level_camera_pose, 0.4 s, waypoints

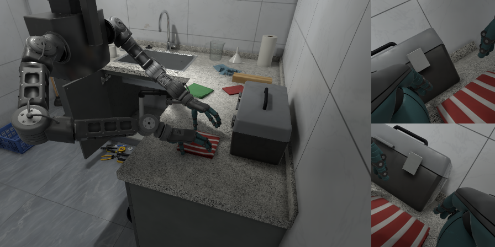R 57 592 685, 47 88 7, 88 -46 -12, 96, tips 15 -12 123, 21 106 124, 4 106 125, -13 107 122. L 110 592 843, 34 88 -34, -78 46 42, 96, tips 15 11 123, 21 -106 124, 4 -106 125, -13 -107 122. Base. Camera 632, 2 57 82, 100 -3 0
R514648421547588507588454488096t500500500i500500500m500500500r500500500 L528648461534588466422546542096t500500500i500500500m500500500r500500500 B500500500

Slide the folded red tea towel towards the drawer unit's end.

R512647420548587507587453488096 L523647455534587465423547542096t500501500
